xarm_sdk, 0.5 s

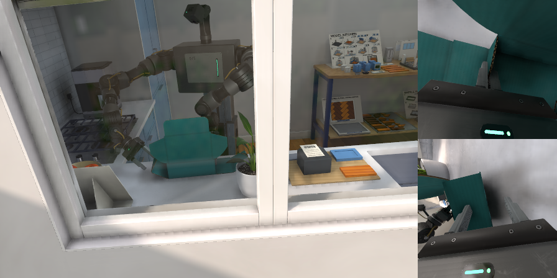R 629 -168 65, 9 76 -64, 22 -65 -73, 72. L 551 140 36, 46 16 -87, 34 -94 1, 2. Base. Camera 1764 535 779, -85 -29 -43, -28 96 -9
right.set_servo_cartesian([628.5, -167.6, 65.3, -131.2, -13.1, 4.1])
right.set_gripper_position(558)
left.set_servo_cartesian([550.8, 140.1, 35.7, 179.4, -29.4, 20.4])
left.set_gripper_position(16)
base.move(0.0, 0.0, 0.0)

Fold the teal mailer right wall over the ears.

right.set_servo_cartesian([607.2, -103.2, 75.1, -131.7, -13.1, 4.6])
right.set_gripper_position(474)
left.set_servo_cartesian([551.7, 141.5, 27.9, 180.0, -30.2, 20.0])
left.set_gripper_position(0)
